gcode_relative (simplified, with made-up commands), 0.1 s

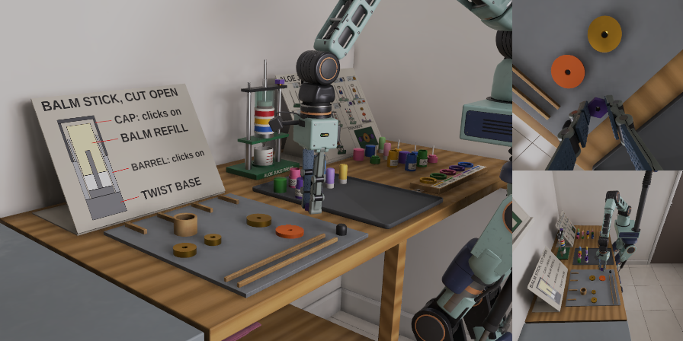R 271 481 61, 0 1 -100, 87 -50 0, 27. Base. Camera -426 1430 441, 65 -72 -26, -74 -67 1

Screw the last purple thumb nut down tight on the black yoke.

G91 G1 X-0.2 Y0.0 Z4.4 A0.0 B0.0 C0.0 S22.3
